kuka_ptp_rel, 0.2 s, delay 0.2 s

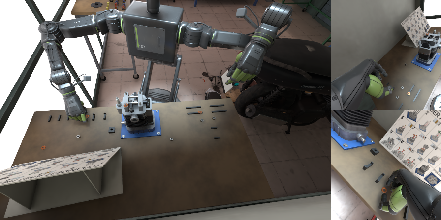R joints 86 61 -97 102 84 -42 8, 514 -226 798, -2 6 -100, 81 58 2, 15, tips 17 26 106, 17 68 108, 6 44 74, -9 40 66, -21 39 59. L joints 94 90 -48 108 107 -93 24, 352 392 1091, -1 -25 -97, -100 9 -2, 17, tips 15 -24 125, 15 -69 125, 6 -43 75, -10 -40 66, -21 -39 60. Torso joints 298. Base. Camera 822 246 1498, -54 -10 -83, -24 97 3

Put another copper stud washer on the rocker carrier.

R: PTP_REL {A1 0.20, A2 0.20, A3 0.18, A4 0.20, A5 0.20, A6 -0.33, A7 -0.08}
R: GRIP(15.5)
L: GRIP(17.2)
